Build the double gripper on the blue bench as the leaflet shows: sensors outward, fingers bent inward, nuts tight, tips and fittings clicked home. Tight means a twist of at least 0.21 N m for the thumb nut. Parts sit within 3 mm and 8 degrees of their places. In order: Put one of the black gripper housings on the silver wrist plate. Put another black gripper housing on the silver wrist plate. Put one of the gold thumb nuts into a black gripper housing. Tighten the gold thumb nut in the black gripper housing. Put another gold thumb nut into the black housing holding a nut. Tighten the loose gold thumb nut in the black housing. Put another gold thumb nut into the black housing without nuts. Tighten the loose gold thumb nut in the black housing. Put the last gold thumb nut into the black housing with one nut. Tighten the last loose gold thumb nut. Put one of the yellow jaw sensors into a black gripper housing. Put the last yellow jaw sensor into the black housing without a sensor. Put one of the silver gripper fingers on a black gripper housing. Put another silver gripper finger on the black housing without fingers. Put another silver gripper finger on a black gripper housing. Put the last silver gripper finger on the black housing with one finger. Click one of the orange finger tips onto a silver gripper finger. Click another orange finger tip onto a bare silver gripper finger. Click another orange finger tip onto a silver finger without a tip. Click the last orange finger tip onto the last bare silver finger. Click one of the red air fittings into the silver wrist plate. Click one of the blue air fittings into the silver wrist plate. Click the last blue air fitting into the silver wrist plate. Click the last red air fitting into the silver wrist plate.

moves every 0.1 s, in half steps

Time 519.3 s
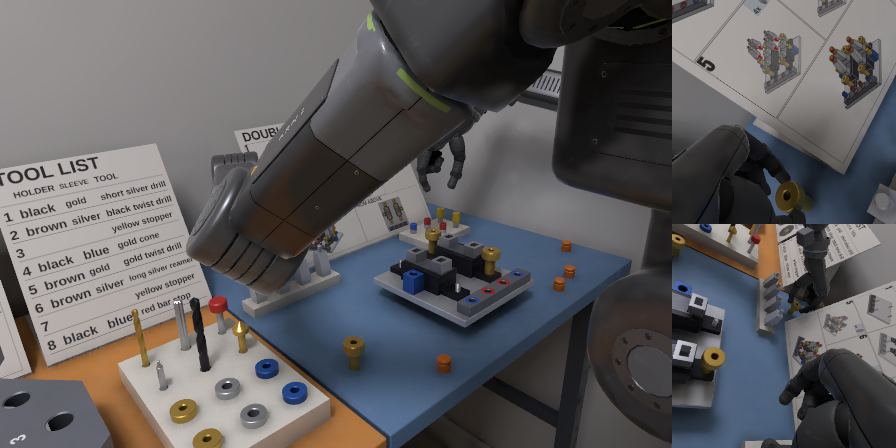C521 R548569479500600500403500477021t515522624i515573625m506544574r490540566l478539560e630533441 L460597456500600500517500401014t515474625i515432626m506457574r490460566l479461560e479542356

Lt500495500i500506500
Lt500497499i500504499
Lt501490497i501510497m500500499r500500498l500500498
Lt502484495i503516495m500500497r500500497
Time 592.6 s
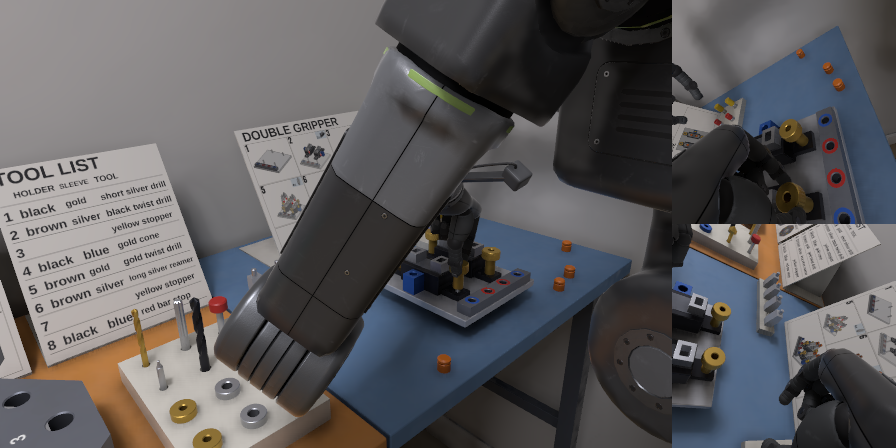C521 R548569479500600500403500477021t515522624i515573625m506544574r490540566l478539560e630533441 L544582418500600502449501414012t516472624i515435626m507455569r490458561l478460555e488558335

Lt496480494i504520493m500500501
Lt497479494i504520493l501500501
Lt499477494i504520493
Lt500476494
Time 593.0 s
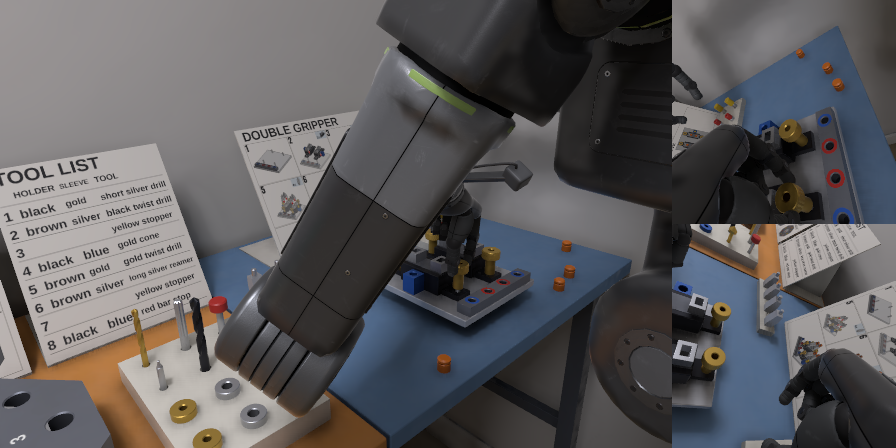C521 R548569479500600500403500477021t515522624i515573625m506544574r490540566l478539560e630533441 L544582417500600501449501414010t509471624i522437626m507455570r490458562l479460556e488558335

Lt501476495i501521493
Lt503476495
Li497520493
Lt496497500i505500500
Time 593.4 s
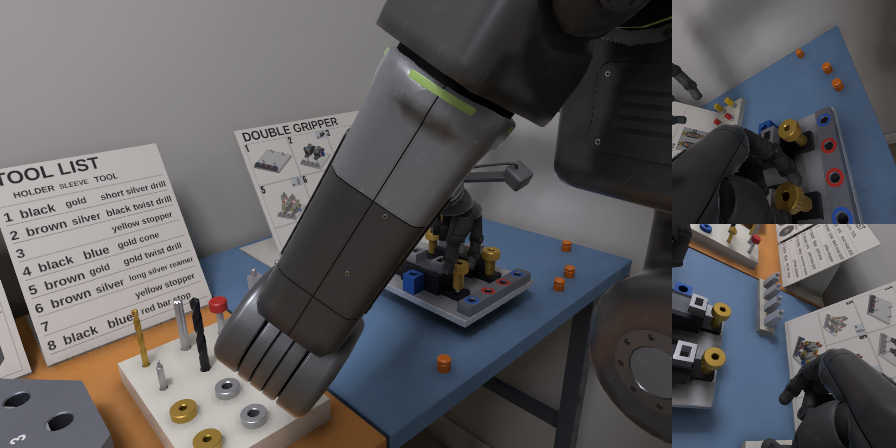C521 R548569479500600500403500477021t515522624i515573625m506544574r490540566l478539560e630533441 L544582417500600501449501414004t502468624i527441625m507455570r490458562l479460556e488558335

Lt495500500i506497500
Lt497502500i503495500
Lt503505499i497493500
Lt511508500i489492500
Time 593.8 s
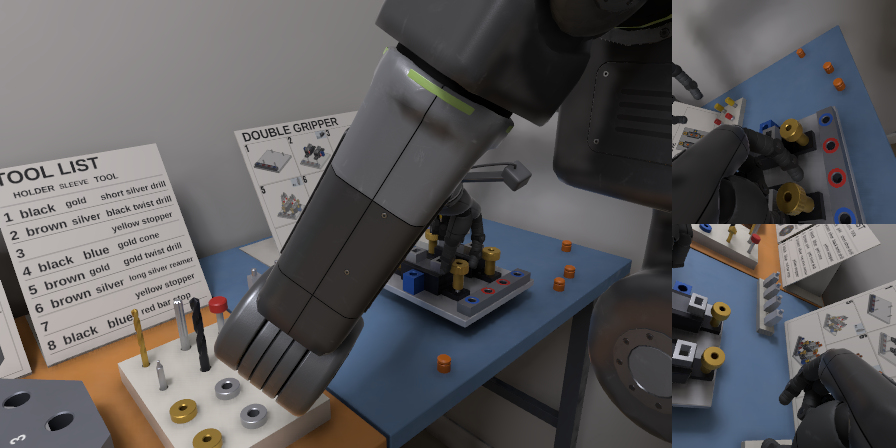C521 R548569479500600500403500477021t515522624i515573625m506544574r490540566l478539560e630533441 L544582418500600502449501414010t501470624i529435625m507455570r490458562l479460556e488558336

Lt517508500i485493500
Lt515504500i488498500
Lt508495498i494506499
Lt503485496i500515497
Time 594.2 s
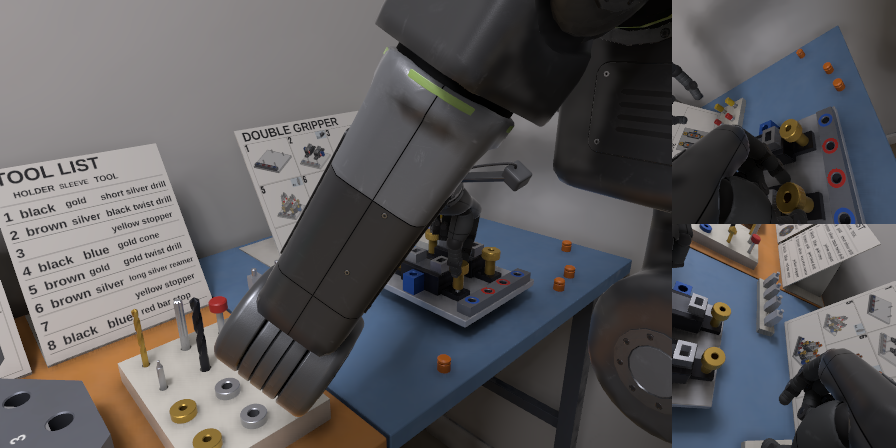C521 R548569479500600500403500477021t515522624i515573625m506544574r490540566l478539560e630533441 L544582418500600502449501414016t517475624i515433625m507455570r490458562l479460556e488558335

Lt501479495i502520495
Lt497481496i503519495
Lt496481495i503519494
Lt497480494i504520493
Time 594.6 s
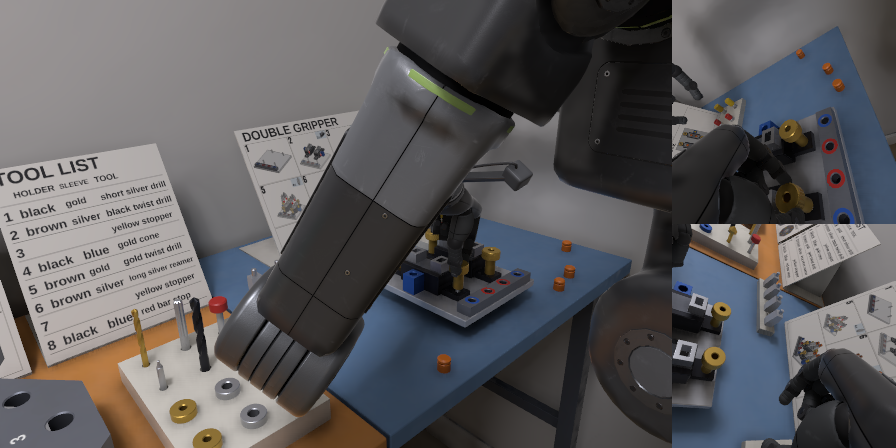C521 R548569479500600500403500477021t515522624i515573625m506544574r490540566l478539560e630533441 L544582417500600502449501414012t514472624i516435626m507455570r490458562l479460556e488558335

Lt497479494i504520493
Lt498478494i504520493
Lt499477494i503521493
Lt501476495
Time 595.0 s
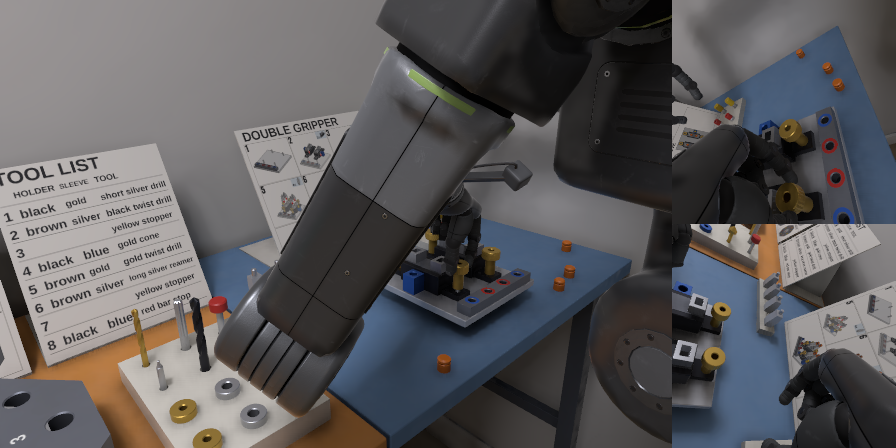C521 R548569479500600500403500477021t515522624i515573625m506544574r490540566l478539560e630533441 L544582417500600502449501414009t508471624i523437626m507455570r490458562l479460556e488558335

Li499520493
Lt506477495i496519493
Lt497497500i503501500
Lt496500500i504497500
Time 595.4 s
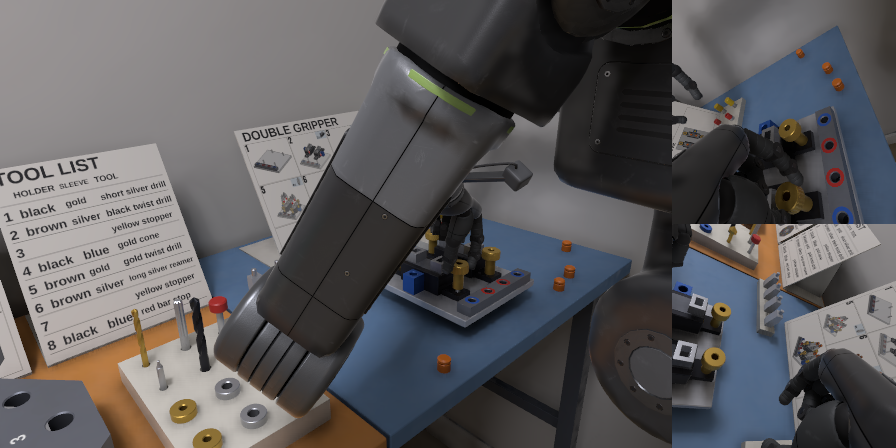C521 R548569479500600500403500477021t515522624i515573625m506544574r490540566l478539560e630533441 L544582417500600502449501414004t500468624i529441625m507455570r490458562l479460556e488558335

Lt496501500i504497500
L500500500t501504500i500495500
Lt509507500i493492500
Lt515508500i486492500
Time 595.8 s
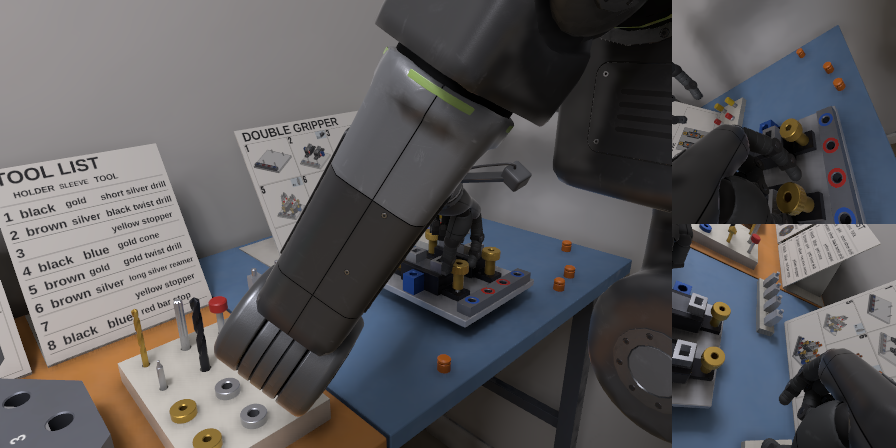C521 R548569479500600500403500477021t515522624i515573625m506544574r490540566l478539560e630533441 L544582418500600502449501414013t504472624i527434625m507455570r490458562l479460556e488558335

Lt516506500i485495501
Lt510499499i491502500
Lt505488498i498512498
Lt501480495i502520495
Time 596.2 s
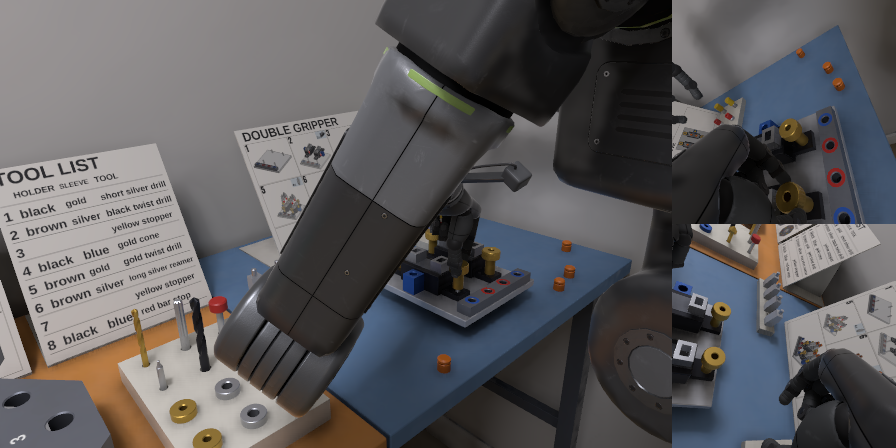C521 R548569479500600500403500477021t515522624i515573625m506544574r490540566l478539560e630533441 L544582418500600502449501414013t517473624i515435625m507455570r490458562l479460556e488558335

Lt497480495i503520494
hold
Li504520494
Lt498480494i504520493
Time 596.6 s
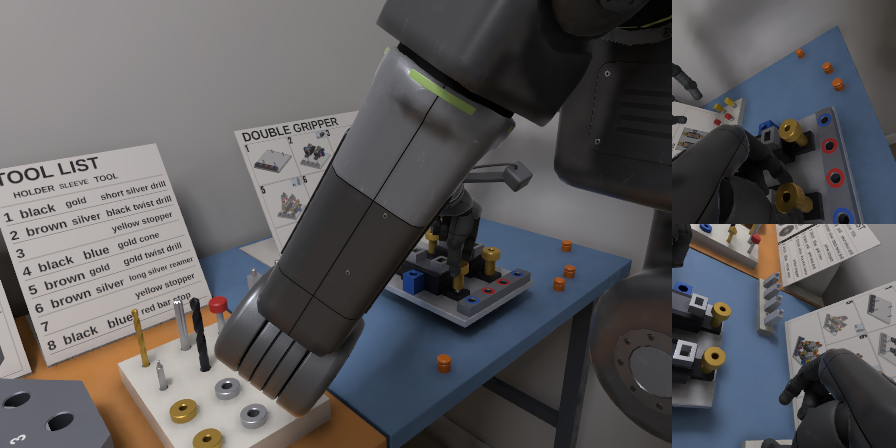C521 R548569479500600500403500477021t515522624i515573625m506544574r490540566l478539560e630533441 L544582417500600502449501414012t514472624i517436626m507455570r490458562l479460556e488558335

Lt498478494
Lt499477494i502520493
Lt500476495i501520493
Lt502476495i500520493
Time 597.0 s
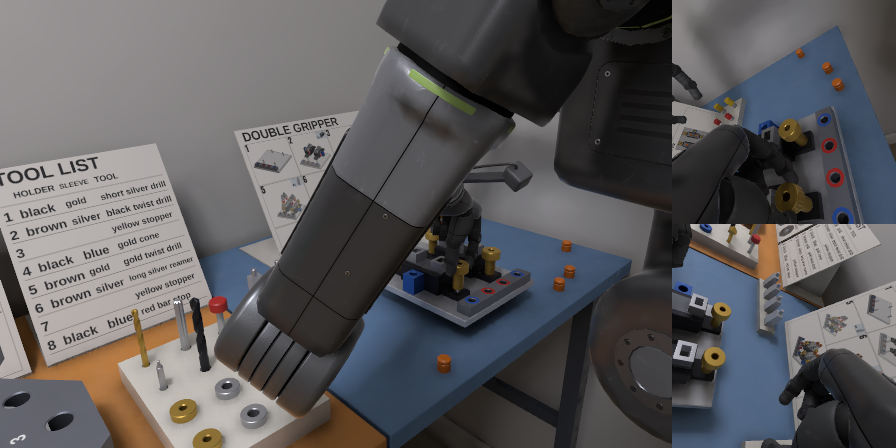C521 R548569479500600500403500477021t515522624i515573625m506544574r490540566l478539560e630533441 L544582417500600501449501414009t507470624i524438626m507455570r490458562l479460556e488558335

Lt504476495i498520493
Lt496496499i504503500
Lt496499499i504500500
Lt496501500i505497500
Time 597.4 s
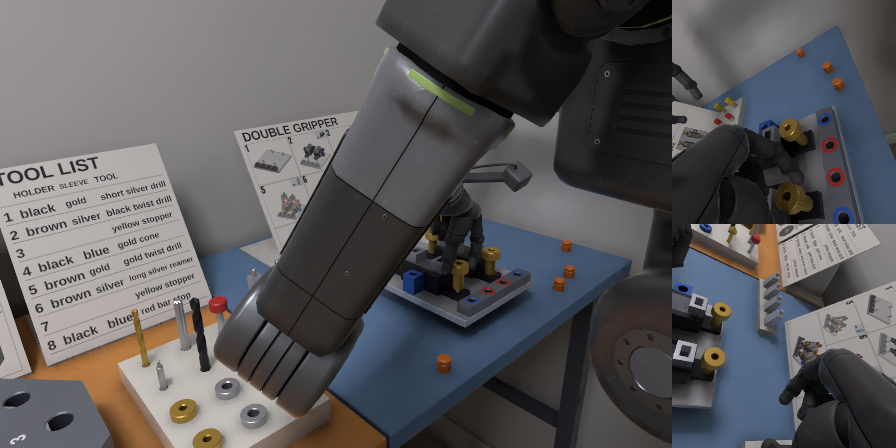C521 R548569479500600500403500477021t515522624i515573625m506544574r490540566l478539560e630533441 L543582418500600502449501414005t500468624i530440625m507455570r490458562l479460556e488558335

Lt499502500i502496500
Lt505506500i496493500
Lt512508500i487492500
Lt516507500i484494500
